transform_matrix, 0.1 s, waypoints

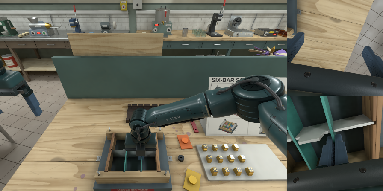R 430 9 61, 0 0 -100, 1 -100 0, 3. L 421 371 316, 1 0 -100, 0 100 0, 110. Base. Head 0 36. Camera 117 0 594, 81 0 -59, 0 -100 0
right matrix: 1.000 0.008 0.003 0.430 0.008 -1.000 -0.002 0.009 0.003 0.002 -1.000 0.061; gripper: 0.003
left matrix: -1.000 -0.002 0.008 0.421 -0.002 1.000 -0.002 0.371 -0.008 -0.002 -1.000 0.316; gripper: 0.110
base: 0.000 0.000 0.000
head: -0.002 0.628

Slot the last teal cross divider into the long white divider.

right matrix: 1.000 -0.001 -0.001 0.430 -0.001 -1.000 -0.001 0.009 -0.001 0.001 -1.000 0.061; gripper: 0.014
left matrix: -1.000 -0.002 0.000 0.421 -0.002 1.000 -0.001 0.371 0.000 -0.001 -1.000 0.315
head: 0.002 0.621
